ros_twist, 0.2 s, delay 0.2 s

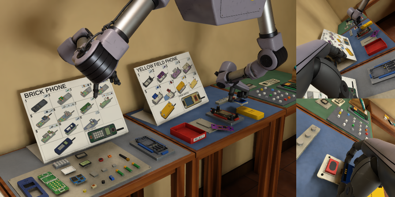R 263 -466 50, 7 1 -100, -13 -99 -1, 28, tips 15 17 108, 24 75 110, 5 45 66, -12 42 59, -28 39 53. L 320 281 293, 0 -17 -98, -18 97 -17, 96, tips 15 12 123, 26 -105 124, 5 -106 125, -16 -106 122, -40 -102 103. Base. Camera -834 987 767, 73 -58 -36, -63 -78 -3

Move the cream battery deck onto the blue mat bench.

right_twist: {linear: {x: 0.025, y: -0.166, z: -0.042}, angular: {x: -0.01, y: 0.03, z: -0.04}}
right_gripper: {position: 0.012}
right_thumb: {thumb_x: 0.000, thumb_y: 0.000, thumb_z: 0.000}
right_index: {index_x: 0.000, index_y: 0.000, index_z: 0.000}
right_middle: {middle_x: 0.000, middle_y: 0.000, middle_z: 0.000}
right_ring: {ring_x: 0.000, ring_y: 0.000, ring_z: 0.000}
right_little: {little_x: 0.000, little_y: 0.000, little_z: 0.000}
left_twist: {linear: {x: 0.000, y: 0.000, z: 0.000}, angular: {x: 0.00, y: 0.00, z: 0.00}}
left_gripper: {position: 0.096}
left_thumb: {thumb_x: 0.000, thumb_y: 0.000, thumb_z: 0.000}
left_index: {index_x: 0.000, index_y: 0.000, index_z: 0.000}
left_middle: {middle_x: 0.000, middle_y: 0.000, middle_z: 0.000}
left_ring: {ring_x: 0.000, ring_y: 0.000, ring_z: 0.000}
left_little: {little_x: 0.000, little_y: 0.000, little_z: 0.000}
cmd_vel: {linear: {x: 0.000, y: 0.000}, angular: {z: 0.00}}
